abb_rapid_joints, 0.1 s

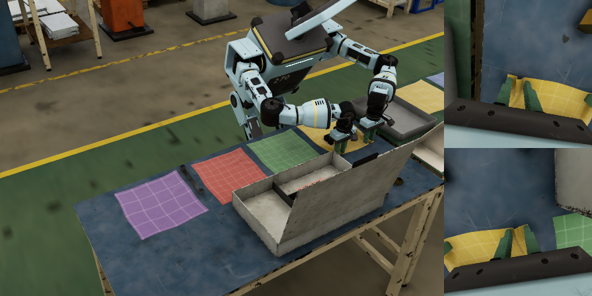R joints 110 17 -80 78 77 -94 60, 576 -71 14, 0 0 -100, 0 -100 0, 25. L joints 114 22 -87 81 83 -89 58, 578 104 14, 0 1 -100, -2 -100 -1, 25. Torso joints 340. Base. Camera 1695 -1349 1272, -68 41 -61, 52 85 -1
T_ROB_R: MoveAbsJ [109.5,17.1,-80.0,78.3,77.3,-93.6,59.9], vmax, fine, tool0;
T_ROB_R: g_MoveTo 24.6;
T_ROB_L: MoveAbsJ [114.3,22.1,-87.4,80.8,83.0,-88.9,57.8], vmax, fine, tool0;
T_ROB_L: g_MoveTo 24.7;
Set_torso [340.1];
Set_base [0.0,0.0,0.0];

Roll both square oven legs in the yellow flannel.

T_ROB_R: MoveAbsJ [109.4,16.8,-80.1,78.0,77.1,-93.5,59.9], vmax, fine, tool0;
T_ROB_R: g_MoveTo 21.6;
T_ROB_L: MoveAbsJ [114.1,21.8,-87.5,80.6,82.8,-88.8,57.8], vmax, fine, tool0;
T_ROB_L: g_MoveTo 22.2;
Set_base [0.0,-0.1,0.0];
